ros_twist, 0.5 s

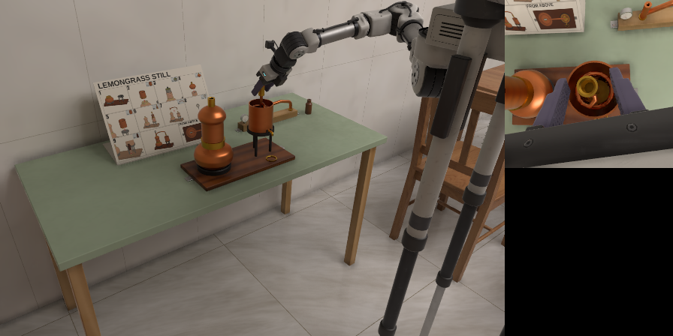R 791 108 980, 60 6 -80, 10 -99 0, 50. Base. Camera -253 1007 1493, 66 -55 -52, -63 -77 1

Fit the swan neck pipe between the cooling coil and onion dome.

twist: {linear: {x: 0.009, y: -0.067, z: 0.098}, angular: {x: 0.23, y: 0.01, z: -0.38}}
gripper: {position: 0.050}
cmd_vel: {linear: {x: 0.000, y: 0.000}, angular: {z: 0.000}}
